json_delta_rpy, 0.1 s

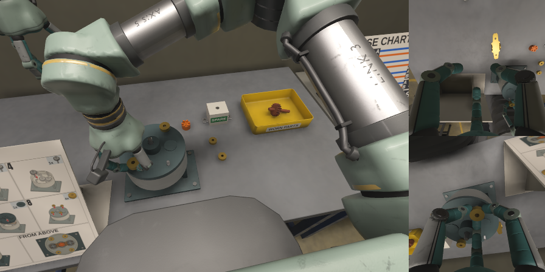R 351 100 181, 1 0 -100, 68 73 0, 21, tips 0 -18 146, 17 9 146, -16 9 146. L 590 274 290, 0 0 -100, 50 -87 0, 59, tips 0 37 147, 33 -19 147, -32 -19 147. Camera 101 -12 570, 60 -11 -79, -18 -98 0

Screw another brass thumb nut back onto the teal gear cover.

{"right": {"position": {"x": 1.1, "y": -0.2, "z": -0.5}, "grip": 0.04}}
